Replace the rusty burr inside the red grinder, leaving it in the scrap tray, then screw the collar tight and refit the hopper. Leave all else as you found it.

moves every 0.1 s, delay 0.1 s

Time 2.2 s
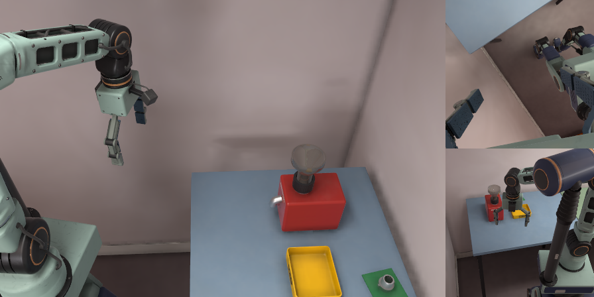C544 R444679436499600500477500403138e403586362

hold
R500497500
R500490500e500491500
R500484500e500482500
R500483500e500480501
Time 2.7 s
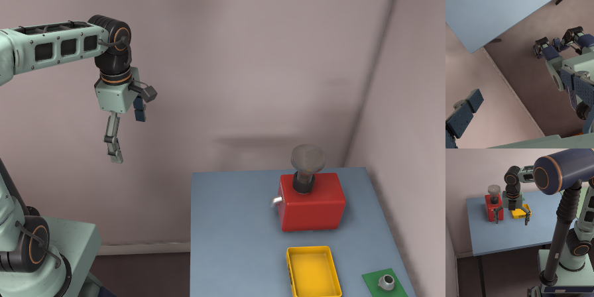C544 R444676436499600500477500403138e403585361

R500487500e500485501
hold
hold
hold
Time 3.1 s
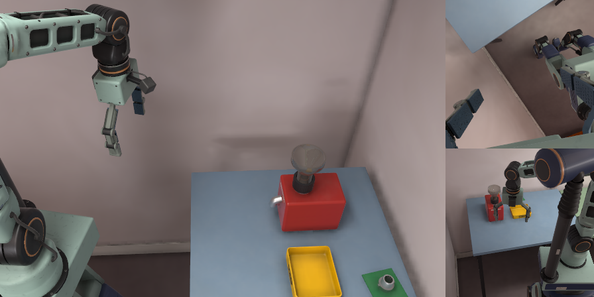C544 R444672436499600500477500403138e403579362

hold
hold
B502502500
B507507500
B515514500
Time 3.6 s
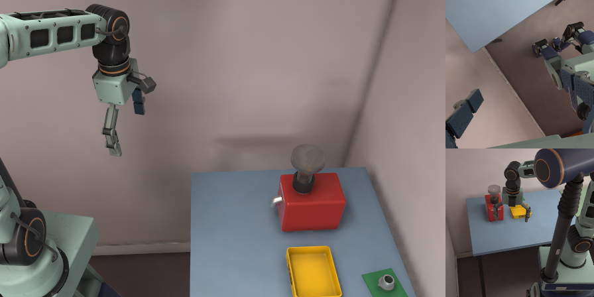C544 R445672436499600500477500403138e403579362

B522520500
B528526500
B532530500
B535533500
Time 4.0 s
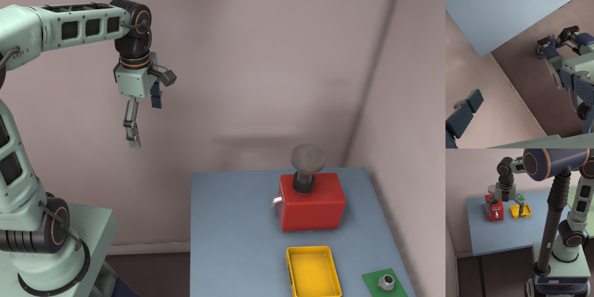C544 R456672444500600500477500403138e413579368

B536534500
B535533500
B534532500
B531529500
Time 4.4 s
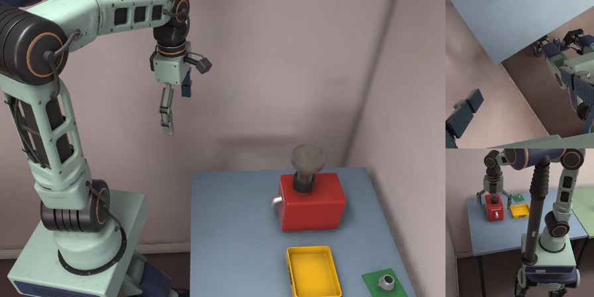C544 R474672455499600500477500403138e431579380

B526524500
B519518500
B512511500
B505505500
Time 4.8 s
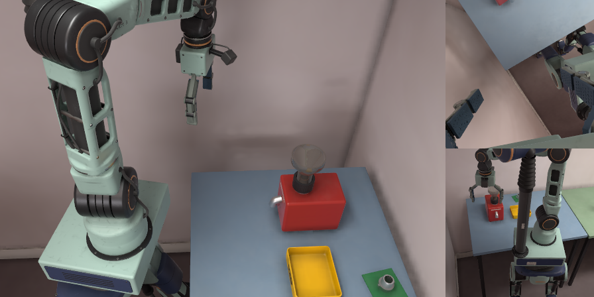C544 R487672463499600500477500403138e445579388

hold
hold
hold
hold
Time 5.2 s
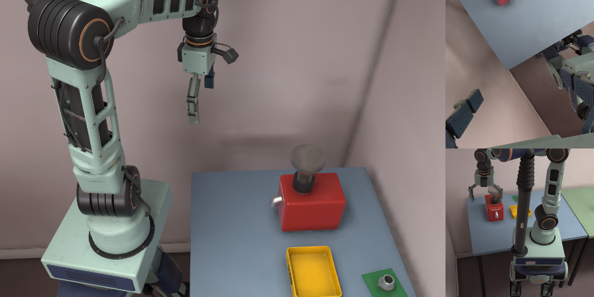C544 R487672463499600500477500403138e446579389

hold
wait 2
Re496500502
hold
hold
